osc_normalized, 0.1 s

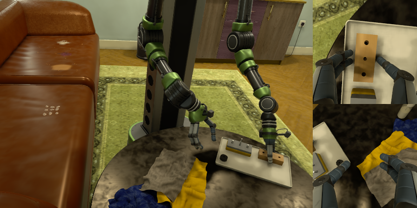R 437 -160 634, 57 10 -82, 17 -99 0, 70, tips 0 -44 145, 12 43 146, -12 43 146. L 520 182 505, 25 21 -95, 65 -76 0, 55, tips 0 37 145, 12 -35 147, -12 -36 147. Base. Camera 1006 -758 1284, -72 44 -53, 47 88 9

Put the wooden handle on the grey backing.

[0.000, 0.000, 0.000, 0.000, 0.000, 0.000, -0.12, 0.000, 0.000, 0.000, 0.000, 0.000, 0.000, 0.000, 0.000, 0.000, 0.000, 0.000, 0.000, 0.000, 0.000, 0.000, 0.20, 0.000, -0.027, 0.000, 0.000, 0.024, 0.000, 0.000, 0.027, 0.000, 0.000, 0.000, 0.000]
